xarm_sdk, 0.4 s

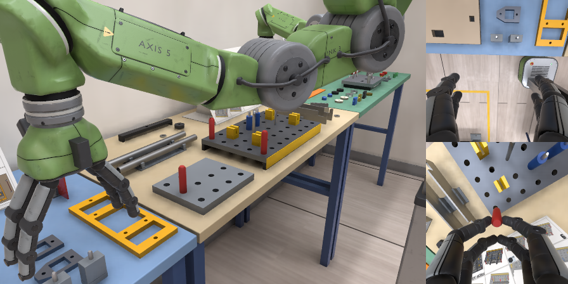R 576 -420 1019, -1 1 -100, 50 87 0, 14, tips 19 -15 146, 18 15 146, -18 6 143, -18 -7 143. L 255 584 1053, 0 0 -100, 0 -100 0, 126, tips 18 74 147, 18 -74 147, -18 -74 147, -18 74 147. Base. Camera -111 759 1322, 58 -72 -38, -78 -63 -1
right.set_servo_cartesian([575.9, -420.0, 1019.0, 179.9, -0.6, 150.0])
right.set_gripper_position(92)
right.move_thumb(18.5, -14.6, 146.4)
right.move_index(18.4, 15.2, 146.2)
right.move_middle(-18.4, 6.4, 143.1)
right.move_ring(-18.4, -6.6, 143.0)
left.set_servo_cartesian([255.1, 584.3, 1053.2, -180.0, 0.0, 0.0])
left.set_gripper_position(850)
left.move_thumb(18.4, 74.0, 146.6)
left.move_index(18.4, -74.1, 146.5)
left.move_middle(-18.4, -74.1, 146.5)
left.move_ring(-18.4, 74.1, 146.5)
base.move(0.0, 0.0, 0.0)

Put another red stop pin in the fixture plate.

right.set_servo_cartesian([577.2, -427.1, 990.1, 180.1, 0.0, 150.0])
right.set_gripper_position(0)
right.move_thumb(18.6, -5.2, 142.4)
right.move_index(19.4, 1.4, 140.6)
right.move_middle(-18.4, 3.8, 141.2)
right.move_ring(-18.4, -4.1, 141.1)
left.set_servo_cartesian([254.9, 584.9, 1053.0, -180.0, 0.0, 0.0])
base.move(0.0, -0.1, 0.0)
